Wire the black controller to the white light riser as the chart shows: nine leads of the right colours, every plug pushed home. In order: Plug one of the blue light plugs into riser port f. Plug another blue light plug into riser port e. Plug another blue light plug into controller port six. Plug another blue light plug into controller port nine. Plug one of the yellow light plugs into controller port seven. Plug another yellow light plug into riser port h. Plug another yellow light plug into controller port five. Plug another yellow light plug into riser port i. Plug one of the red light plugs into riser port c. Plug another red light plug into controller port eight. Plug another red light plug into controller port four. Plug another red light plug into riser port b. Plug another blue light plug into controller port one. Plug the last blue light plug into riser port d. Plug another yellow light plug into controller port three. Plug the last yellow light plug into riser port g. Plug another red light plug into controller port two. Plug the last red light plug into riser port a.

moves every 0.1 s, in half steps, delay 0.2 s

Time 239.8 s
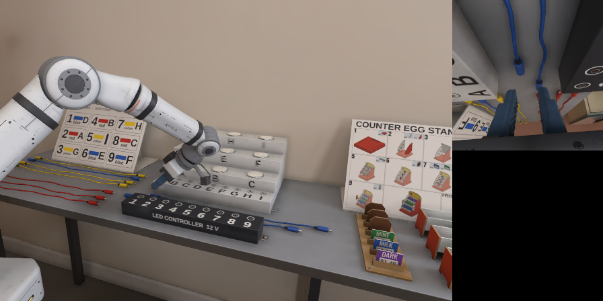C516 R448596462430568524467499406024e424513398

R500500500
hold
hold
R496502500
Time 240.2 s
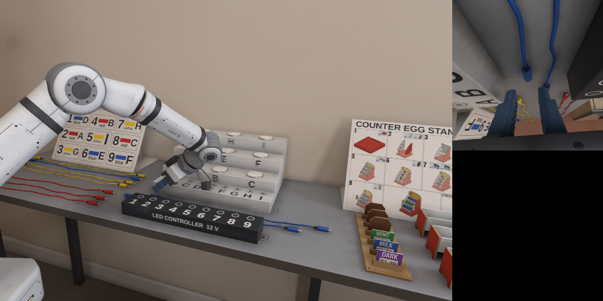C516 R448597463430567526465500406024e424514398

R492506503500498500500
R491508505
R492508503
R491506500
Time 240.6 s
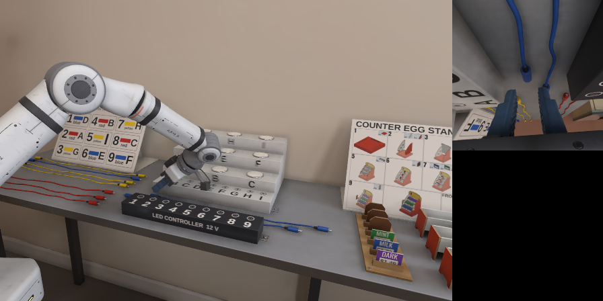C516 R447598463430567525466500406024e424514399

R492508503
R494510504500498500500
R495510502
R493508501
